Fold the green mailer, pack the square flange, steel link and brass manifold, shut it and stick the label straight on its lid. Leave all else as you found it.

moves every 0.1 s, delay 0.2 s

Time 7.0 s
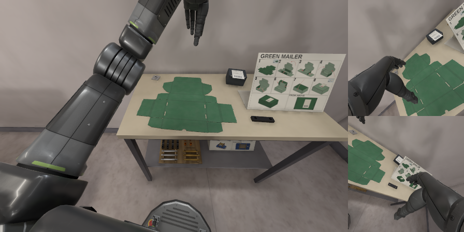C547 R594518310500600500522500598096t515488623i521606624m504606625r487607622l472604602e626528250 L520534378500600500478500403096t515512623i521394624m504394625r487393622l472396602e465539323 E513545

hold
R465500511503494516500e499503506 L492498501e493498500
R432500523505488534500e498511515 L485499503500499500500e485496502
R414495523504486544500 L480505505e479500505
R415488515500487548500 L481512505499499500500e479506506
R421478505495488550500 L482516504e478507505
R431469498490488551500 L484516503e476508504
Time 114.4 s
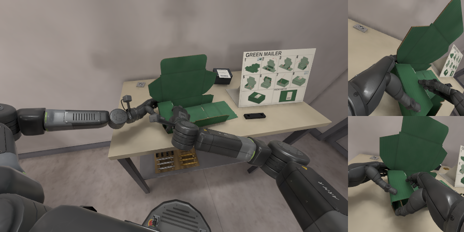C547 R495611345466586539531471591088t515496625i522601625m503598625r488594621l473595607e580594289 L485610362594534506508496400096t519527614i522383616m504380617r487379613l472384594e383561297 E513545

Rt500499500i499498501m501501500r500507500l500505498 Lt492498501i499499501
Lt492498501
R508499499499498498500 Lt491498501
R524498499499493495500t500499500i498498500m501501500 Li500501500
R537499502499489492500e540484491 Lt490498500
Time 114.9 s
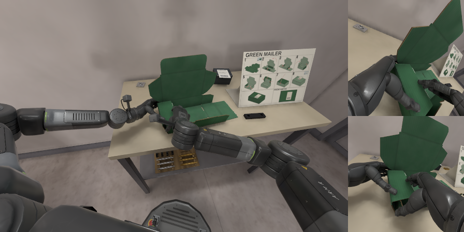C547 R495611345466586538530471591090t515495625i523601625m503599625r488599622l473598606e580594289 L486609362594534506508496400096t517527615i521380616m504380617r487379613l472384593e383561298 E513545

R540503506497487491500i498498500e542479489
R533505509494486491500i499500500 Lt490498500
R524507508491487491500i501500500 Lt489498500
R517508505489489490500i501500500 Li501500500
R511509502488490490500
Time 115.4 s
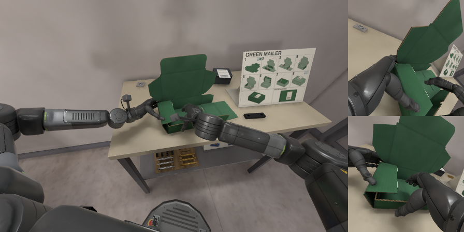C547 R511612347472592526507474596090t515494625i520599625m504599625r488600621l473598605e596586285 L485609362594534506508496400096t516526614i521381616m504380617r487379613l472384593e383561297 E513545

R508509501487491491500
R507510500486492491500 Lt489498501
R505511500488493491500
R503513502491495493500
R502515503494497496500
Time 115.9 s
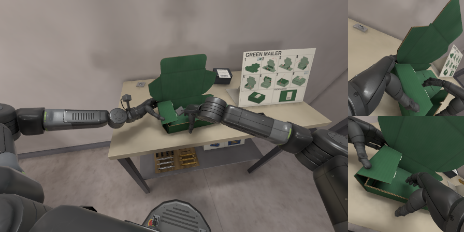C547 R516618348487599501488497599090t515494625i521599625m504599625r488600621l473598605e598577287 L485609362594534506508495400096t516527615i521380615m504380617r487379613l472384593e383561297 E513545

R501514503
R501511502 Lt488497500
R501506501
hold
Rt500502500
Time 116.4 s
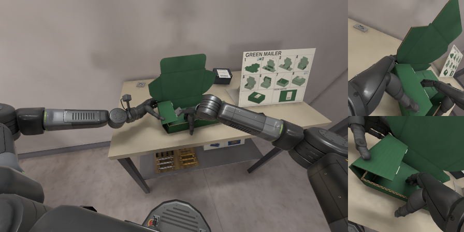C547 R517624349492599494483505599091t515493624i521599625m504599625r488600621l473598605e595578290 L485609362594534506508495400096t515527615i521380615m504380617r487379613l472384593e383561298 E513545

hold
Li500501501
R501503500497500499500m500502501 L501499501498505499500
R501502501494500498500t500501500 L500496501494510497500t489497500
R501502501493500499500 L501497501495511498500i501502501
R501502501 L502499500498508499500t498499500
